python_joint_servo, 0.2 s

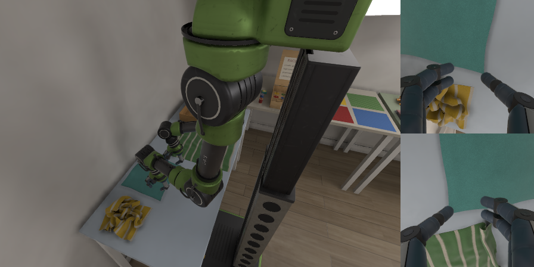R joints -20 1 81 9 -106 20, 422 -92 887, 24 1 -97, 97 1 24, 41, tips 0 -30 145, 12 28 146, -12 28 147. L joints -20 0 81 9 -106 21, 420 94 887, 25 1 -97, -97 -1 -25, 40, tips 0 30 146, 12 -28 146, -12 -28 146. Torso joints 840. Base. Camera 1 549 1760, 27 -70 -66, -94 -35 0
right.servo_j([-0.346, 0.015, 1.413, 0.155, -1.850, 0.345])
right.gripper.move(0.041)
right.move_thumb(0.000, -0.030, 0.145)
right.move_index(0.012, 0.028, 0.146)
right.move_middle(-0.012, 0.028, 0.147)
left.servo_j([-0.349, 0.008, 1.419, 0.155, -1.850, 0.374])
left.gripper.move(0.040)
left.move_thumb(0.000, 0.030, 0.146)
left.move_index(0.012, -0.028, 0.146)
left.move_middle(-0.012, -0.028, 0.146)
torso.move(0.840)
base.move(0.000, 0.000, 0.000)

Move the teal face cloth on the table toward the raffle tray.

right.servo_j([-0.332, 0.048, 1.346, 0.160, -1.855, 0.328])
right.gripper.move(0.032)
right.move_thumb(0.000, -0.024, 0.144)
right.move_index(0.012, 0.023, 0.145)
right.move_middle(-0.012, 0.023, 0.146)
left.servo_j([-0.344, 0.052, 1.338, 0.165, -1.848, 0.366])
left.gripper.move(0.032)
left.move_thumb(0.000, 0.023, 0.144)
left.move_index(0.012, -0.024, 0.145)
left.move_middle(-0.012, -0.023, 0.145)
